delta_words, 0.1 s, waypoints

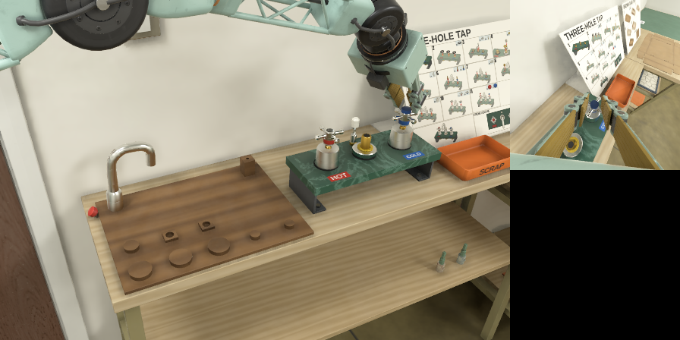R 343 526 1028, 43 74 51, 77 -1 -64, 33. Camera 720, 0 57 82, 100 -1 0

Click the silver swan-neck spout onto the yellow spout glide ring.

R left 35 up 17 near 15 tipnear 6 ccw 11 tipright 2 open 3
